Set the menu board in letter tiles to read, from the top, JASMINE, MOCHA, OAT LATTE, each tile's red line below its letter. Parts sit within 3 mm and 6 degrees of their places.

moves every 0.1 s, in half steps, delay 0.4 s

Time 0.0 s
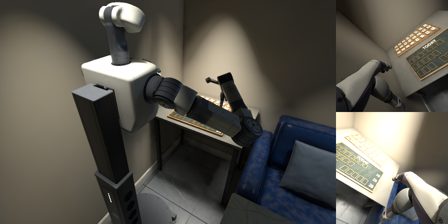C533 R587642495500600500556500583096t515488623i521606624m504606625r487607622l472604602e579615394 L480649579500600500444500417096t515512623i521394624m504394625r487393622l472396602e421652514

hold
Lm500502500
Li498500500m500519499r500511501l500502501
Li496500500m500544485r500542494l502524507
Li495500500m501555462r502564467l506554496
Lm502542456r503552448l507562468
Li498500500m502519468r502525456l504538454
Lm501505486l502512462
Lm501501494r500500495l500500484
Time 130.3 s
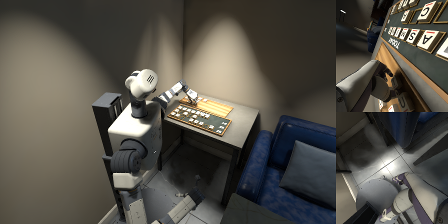C533 R522758413435562544572569507096t515488623i521606624m504606625r487607622l472604602e471713337 L561718629531591528429502570023t515480624i515426625m506456574r490460566l479461560e490673567

L501478501500488500500t501489497i501511497m500500497r500500497l500500497
L500458497500478500500t500487497i501512497m500500497
L495456486500468500500t500486497i501514497m500500497r500500497l501500497
L489470474500462500500m500500497r500500497l501499497
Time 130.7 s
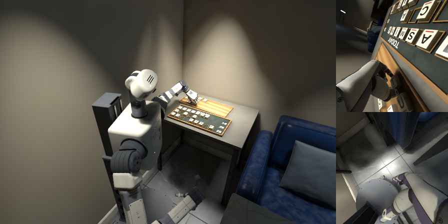C533 R522758413435562544572569507096t515488623i521606624m504606625r487607622l472604602e471713337 L561718629531591528429502570019t515477624i515429625m506457574r490460566l479461559e490673567

L481484463500460500500t501486497m500500497
L477488453500458500500m500500497r500500497l500500498e423538472
L473490446499458499500m500500497r500499497l500500498
L470490440499460499500
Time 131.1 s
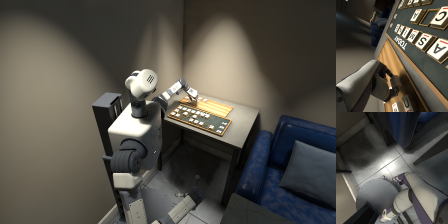C533 R522758413435562544572569507096t515488623i521606624m504606625r487607622l472604602e471713337 L561711627525591533418502557018t515476624i515430625m506457571r490460562l479461556e484676566

L470492437499460499500m500500497r500499498l500499498
L471492439500460500500
L471494439500458500500
L468496439499458499500m500499498r499499499l500499499
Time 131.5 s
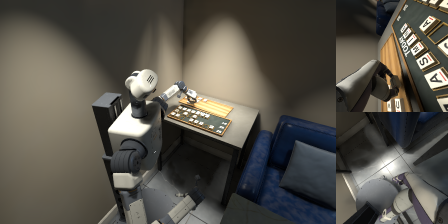C533 R522758413435562544572569507096t515488623i521606624m504606625r487607622l472604602e471714337 L555709616514591539404502528018t515476624i515430625m506456566r490460558l479460553e466686558

L468498439499458499500
L468498439497460500500
L470500440499460501500r500498499
L470502440499460501500
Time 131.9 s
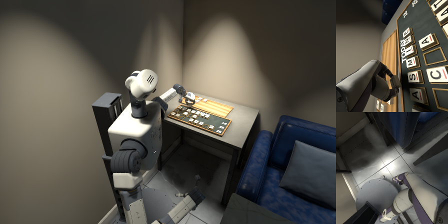C533 R522758413435562544572569507096t515488623i521606624m504606625r487607622l472604602e471714337 L548707604503591542400503500018t515476624i515430625m506456564r490459557l478459552e456692550

L470502440500458500500
L468502442500458500500
L468504442499458501500
L468504442499460501500
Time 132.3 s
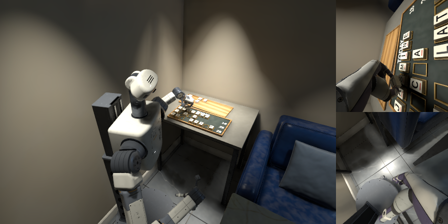C533 R522758413435562544572569507096t515488623i521606624m504606625r487607622l472604602e471714337 L542707593492591540403503475018t515476624i515430625m506455563r490458556l478459551e453696544

L471506444499460501500
L474508450500460500500
L481514460500458500500
L486518472499460501500
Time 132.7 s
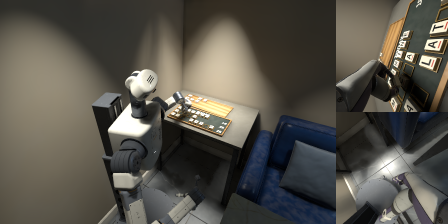C533 R522758413435562544572569507096t515488623i521606624m504606625r487607622l472604602e471714337 L535708580480591536416503446018t515476624i515430625m506455563r490457556l478459551e452703537

L493522484499466501500
L497524494499474501500
L500516500
hold
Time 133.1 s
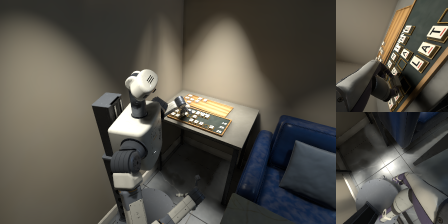C533 R522758413435562544572569507096t515488623i521606624m504606625r487607622l472604602e471714337 L530710571471591529435503424018t515476624i515430625m506455563r490457556l478459551e456707533

L499502501500498500500
hold
L500500500
hold
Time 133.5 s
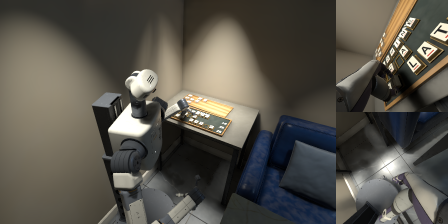C533 R522758413435562544572569507096t515488623i521606624m504606625r487607622l472604602e471714337 L530713570468591525444503417018t515476624i515430625m506455563r490457556l478459551e459709532

hold
hold
L500508500500504500500
L501514501t501490498i502510498
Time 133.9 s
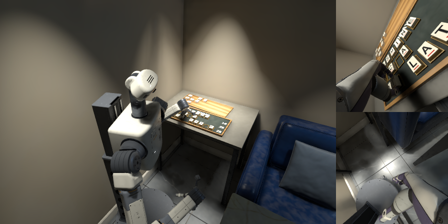C533 R522758413435562544572569507096t515488623i521606624m504606625r487607622l472604602e471714337 L529713570468591524444503417018t515476624i515430625m506455563r490457556l478459551e459709532

L500516500500504503500t500497499i500503499
L500512500t500501500i500499500
L500508500500500500500t500503500i500497500
L500500500t500504500i500495500
L500480500499500499500i500496500
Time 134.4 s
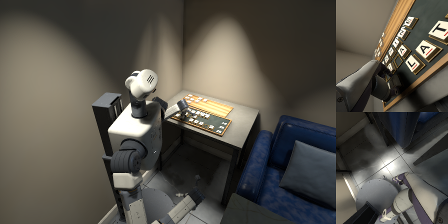C533 R522758413435562544572569507096t515488623i521606624m504606625r487607622l472604602e471714337 L530715570468591525443502418019t515477624i515430625m506455563r490457556l478459551e458709531

L503462503499502499500t500499500i500501500m500501511r500503510l501502509
L511460517497502497500t501493500i501507500r500503509l501502508
L522472534496502496500t500498500i500503500r500502508l500501507
L533482557496502496500t500495499i500504499l500500502e533488534
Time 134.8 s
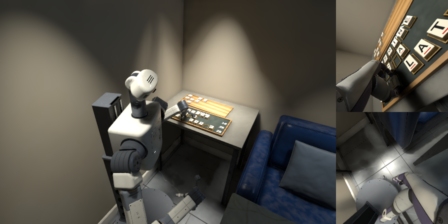C533 R522758413435562544572569507096t515488623i521606624m504606625r487607622l472604602e471714337 L530715570468591525443502418025t515480624i515425625m506455563r490457556l478459551e458709531

L543488573499502496500t500502500i500498500m500500501e538482539
L551492584499502496500e546480542
L557492590497502494500t500503501e552480539
L558494594497502494500e553476540
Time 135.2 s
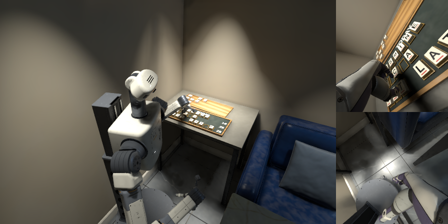C533 R522758413435562544572569507096t515488623i521606624m504606625r487607622l472604602e471714337 L534709577471593523441502419018t515476624i515430625m506457574r490460565l478461559e464708536

L558496594497502494500
L559498596499502496500
L559498596499502496500
L559500596499502496500
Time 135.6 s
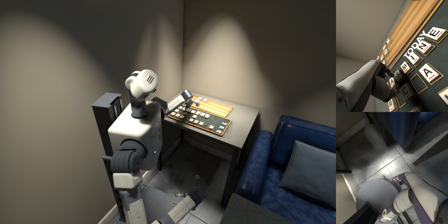C533 R522758413435562544572569507096t515488623i521606624m504606625r487607622l472604602e471714337 L543707592473594522441502419020t515478624i516428625m506457574r490460566l479461559e471705543

L558502594497502494500
L558504594497502494500
L559504596500502494500
L561506594500502494500e560436533
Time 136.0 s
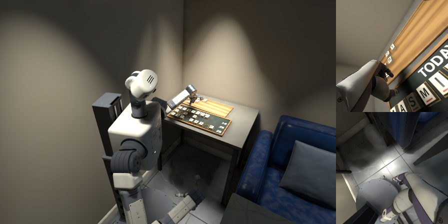C533 R522758413435562544572569507096t515488623i521606624m504606625r487607622l472604602e471714337 L554707611476595520440501420021t515478624i516428625m506457574r490460566l479461559e483698551

L559508593500504494500
L557510587497504494500
L551512579497502494500
L540512564
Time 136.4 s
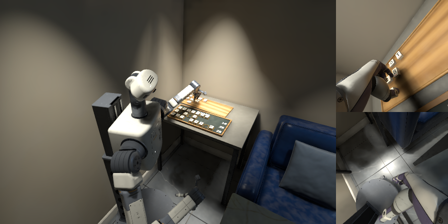C533 R522758413435562544572569507096t515488623i521606624m504606625r487607622l472604602e471714337 L568708632479596518439501421021t515478624i516428625m506457574r490460566l479461559e498686560

L529516547500502494500
L517520531
L507524516500502497500
L503522506
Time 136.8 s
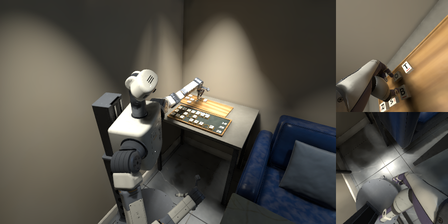C533 R522758413435562544572569507096t515488623i521606624m504606625r487607622l472604602e471714337 L578710648482597515438501422021t515478624i516428625m506457574r490460566l479461559e513669563

hold
L500504500
hold
hold
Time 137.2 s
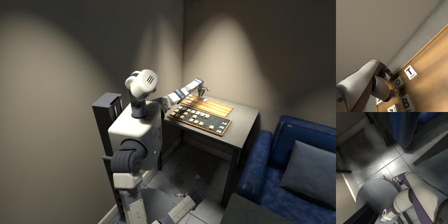C533 R522758413435562544572569507096t515488623i521606624m504606625r487607622l472604602e471714337 L580714652485598515437502422021t515478624i516428625m506457574r490460566l479461559e520664562

hold
L500510500499500499500
L501520499t500494500i499505500
L501520499499498499500i500510500
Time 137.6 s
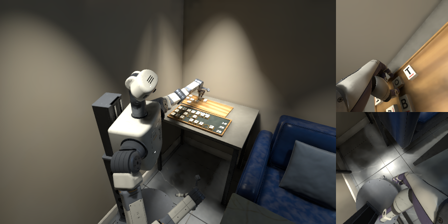C533 R522758413435562544572569507096t515488623i521606624m504606625r487607622l472604602e471714337 L580715652485598515437502422021t515478624i516428625m506457574r490460566l479461559e521664562

L500514500t500494500i500504500
Lt500495500i500505500
Lt500496499i500503499
Lt501491498i501510498m500500498r500500498l500500498
L500498500t501486496i502514496m500500497r500500497l501500497
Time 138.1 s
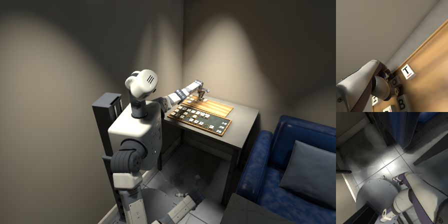C533 R522758413435562544572569507096t515488623i521606624m504606625r487607622l472604602e471714337 L580718652486598514438502422014t515474625i515433626m506457574r490460566l479461559e522664562

L500478500500502500500i502514496m500500497
L503458497500504500500t501485496i502515496m500500497r500500497l501499497
L506454480501506499500m500500497r500500497
L508466456500508500500m500500497l500500498
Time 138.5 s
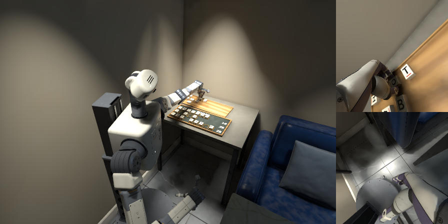C533 R522758413435562544572569507096t515488623i521606624m504606625r487607622l472604602e471714337 L580718652486598514438502422012t515473625i515434625m506457573r490460565l478461558e522664562

L510482429500508500500m500500497r500500497l500500498
L515486410499508499500
L516490393500506500500m500500497r500499497l500499498
L519490384499506501500
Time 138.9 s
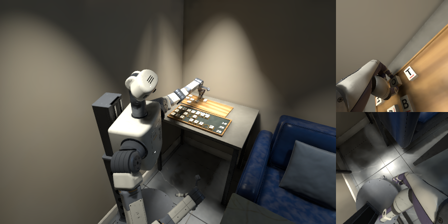C533 R522758413435562544572569507096t515488623i521606624m504606625r487607622l472604602e471714337 L581711651486598515436503423012t515472624i515435625m507457570r490460561l479460555e518665563

L519494381497508500500m500500497l500499498
L520496380497508500500
L522498382497508500500m500499498r500499499l500499499
L523498380499506501500
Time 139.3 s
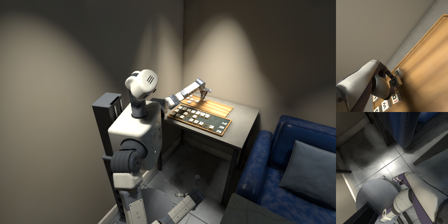C533 R522758413435562544572569507096t515488623i521606624m504606625r487607622l472604602e471714337 L584708631487598517432503427012t515472624i515435626m507456566r490460558l478460553e505680561

L523500380499508501500e497524483
L523502377500508500500m500499500r499498499e502520484
L523504380499508499500
L522504382497506500500
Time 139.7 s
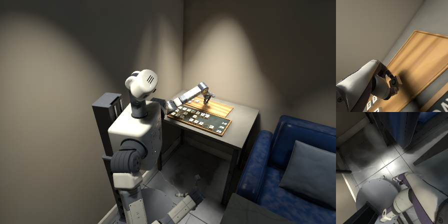C533 R522758413435562544572569507096t515488623i521606624m504606625r487607622l472604602e471714337 L588707608488598517428503431012t515472624i515435626m507456563r490459557l478459551e502688557

L520506389497506500500
L520508397499508501500
L515514415500508500500
L511518439500508500500
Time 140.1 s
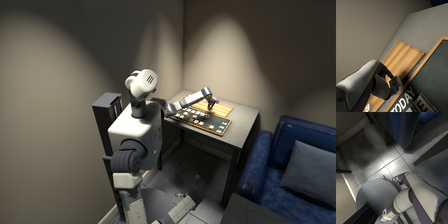C533 R522758413435562544572569507096t515488623i521606624m504606625r487607622l472604602e471714337 L592707586489598518425503434012t515472624i515435626m507455563r490457556l478458551e502692554

L506524466497506500500
L503524489497504500500
L500516500
L499508501500502500500
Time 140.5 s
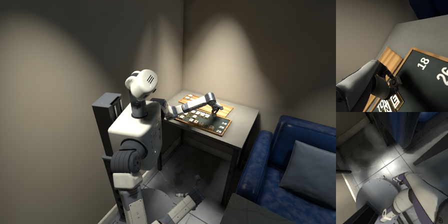C533 R522758413435562544572569507096t515488623i521606624m504606625r487607622l472604602e471714337 L596709564490598518421503439012t515472624i515435626m507455563r490457556l478458551e506696550

hold
hold
hold
L500508500
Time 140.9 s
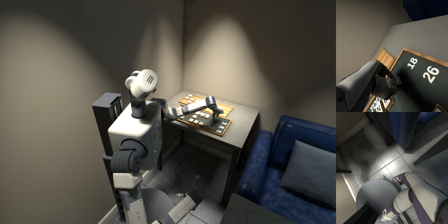C533 R522758413435562544572569507096t515488623i521606624m504606625r487607622l472604602e471714337 L596713562490598517420502440012t515472624i515435626m507455563r490457556l478458551e505697549

L500514500501502501500t501489497i502511497
L501516499t500496499i500504499
L500510500t500501500i500499500
L500506500t500503500i500497500
L500500500500502500500t500505500i500495500
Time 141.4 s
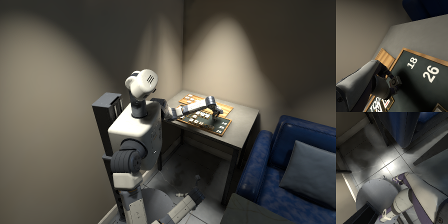C533 R522758413435562544572569507096t515488623i521606624m504606625r487607622l472604602e471714337 L596714562490598518419503441012t515472624i515435626m507455563r490457556l478458551e504698549

L500482500499512499500t500506500i500494500m500501505r500502504l501502503
L500464500497522500500i500495500m500501506r500501503l500501503
L499468501496532501500t500505500i500495500m500500506r500502507l501502505e486480522
L499484501494536500500m499500506r500500504e480484520
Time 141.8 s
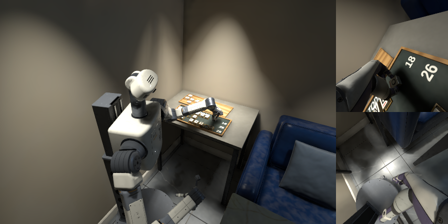C533 R522758413435562544572569507096t515488623i521606624m504606625r487607622l472604602e471714337 L596716562490598518419502442016t515475624i515432626m507455563r490457556l478458551e504698548

L499498501494538500500m499501505l500500502
L500500500493540501500r500500502l500500502
L500498500493540501500m500500502r500500502
L499498501493540501500r500500502
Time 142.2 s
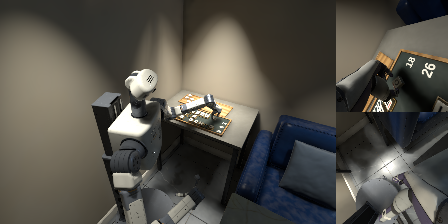C533 R522758413435562544572569508096t515488623i521606624m504606625r487607622l472604602e471714337 L596711562492598518410501456025t515481624i515426626m507456569r490459561l478460555e501695552

L499498501494540500500r500500502l501500502
L499498501494538500500
L499498501494538500500r500501501
L499500501493540501500r500501501
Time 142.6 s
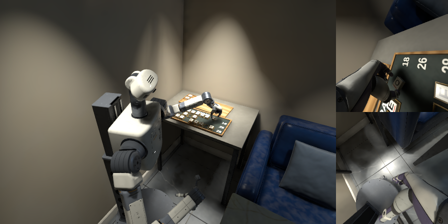C533 R522758413435562544572569507096t515488623i521606624m504606625r487607622l472604602e471714337 L596711561496599515402499482027t514482624i515424626m506457574r490459564l478460558e498693554

L500498500493540501500
L501498501496540501500
L501498501496538501500
L499498501493540501500
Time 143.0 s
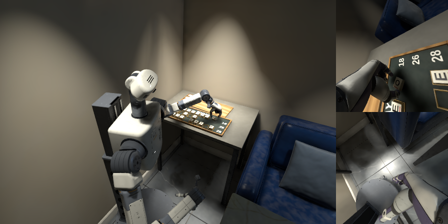C533 R522758413435562544572569507096t515488623i521606624m504606625r487607622l472604602e471714337 L596710562499599512400499506027t515482624i515424626m506456574r490459566l479461559e497692555

L499498501493540501500
L499498501493540501500
L501498501494538500500
L500500500494540500500
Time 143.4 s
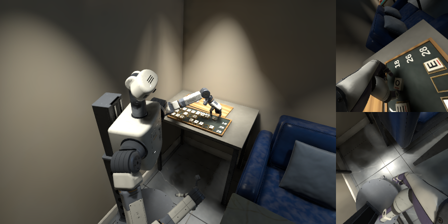C533 R522758413435562544572569507096t515488623i521606624m504606625r487607622l472604602e471714337 L596710562501600508406498533027t515482624i515424626m506456574r490460566l479460560e498689557

L500500500496540501500
L500500503494538503500
L500510503496532501500
L500518500496524501500
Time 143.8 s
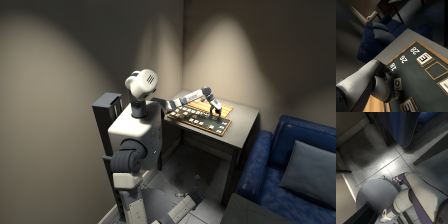C533 R522758413435562544572569507096t515488623i521606624m504606625r487607622l472604602e471714337 L596710562503600503420500560027t515482624i515424626m506456574r490460566l479460560e503684559

L500518500499514501500
hold
hold
hold
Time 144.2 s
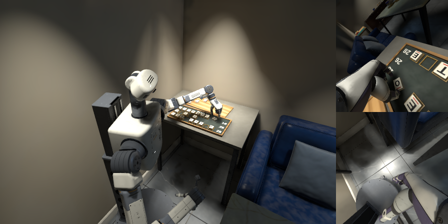C533 R522758413435562544572569507096t515488623i521606624m504606625r487607622l472604602e471714337 L596711562502600499438502578027t515482624i515424626m506456574r490460566l479460560e508681560

hold
hold
L500510500
L500520500499502499500t500495500i500506500
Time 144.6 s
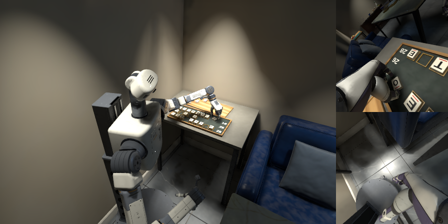C533 R522758413435562544572569507096t515488623i521606624m504606625r487607622l472604602e471714337 L596712562501600498441502581027t515482624i515424626m506456574r490460566l479460560e509681560

L499522499
L500512500t500495500i500506500
L500506500t500495500i500506500
Lt500499500i500503500
Lt501494499i501508498m500500499r500500499l500500499
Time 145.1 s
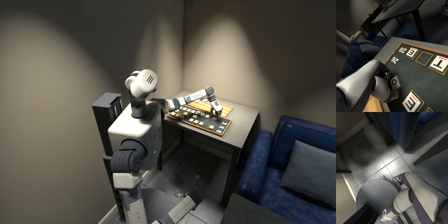C533 R522758413435562544572569507096t515488623i521606624m504606625r487607622l472604602e471714337 L596715562502600498442503581022t515479625i515428626m506456574r490460566l479460560e509682559

L500498500500498500500t501489497i502513496m500500497r500500497l500500497
L500478500500488500500t501486497i502515496
L499458501500478500500t501485497m500500497r500500497
L489456505500468500500t501484497m500500497r500500497l501499498
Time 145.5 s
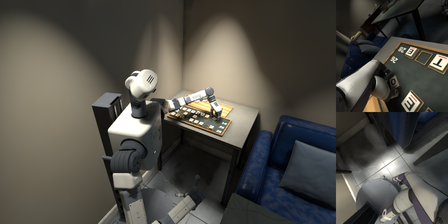C533 R522758413435562544572569507096t515488623i521606624m504606625r487607622l472604602e471714337 L596716562502600498442503581019t515478625i515430626m506456574r490460566l479460559e509682559

L477470508500462500500m500500497l501499498
L463486514500460500500m500500497r500500497l501499498
L452490519500458500500i502515496m500500497r500500497l500500498
L442492523499458501500
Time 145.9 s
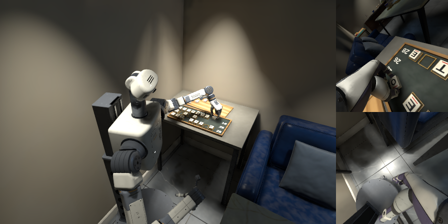C533 R522758413435562544572569507096t515488623i521606624m504606625r487607622l472604602e471714337 L595710562502600498431503573018t515477624i515431625m506456570r490460562l479460556e506682560

L439492526500458500500m500500497r500499497l500500498
L437494527501458501500
L437496527501460501500
L437498525499460501500t502485496m500499498r500499499l500499498
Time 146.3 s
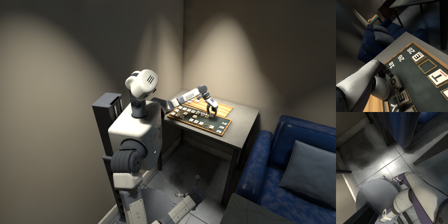C533 R522758413435562544572569507096t515488623i521606624m504606625r487607622l472604602e471714337 L586707566503600498413503550018t515477624i516431625m506456566r490460559l479460554e494689558

L437500525500460500500
L437500525500458500500
L436500526500458500500r499499499
L436500526499458501500
